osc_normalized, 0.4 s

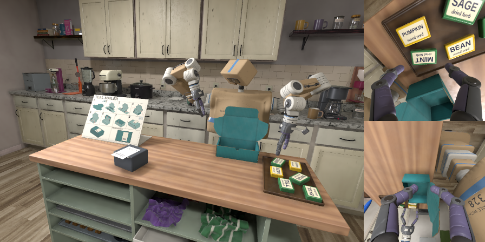R 334 -196 206, 0 34 -94, -100 0 0, 25, tips 0 -21 146, 0 21 146. L 429 232 89, -3 -7 -100, 91 -42 0, 89, tips 0 53 146, 0 -52 147. Base. Camera 1430 27 468, -92 -29 -27, -31 95 3

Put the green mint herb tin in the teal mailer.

[0.000, 0.000, 0.000, 0.000, 0.000, 0.000, 0.59, 0.000, 0.000, 0.000, 0.000, 0.000, 0.000, 0.003, -0.010, -0.243, 0.001, 0.003, 0.027, -0.42, 0.000, 0.000, 0.000, 0.000, 0.000, 0.000, 0.000, 0.000, 0.000]
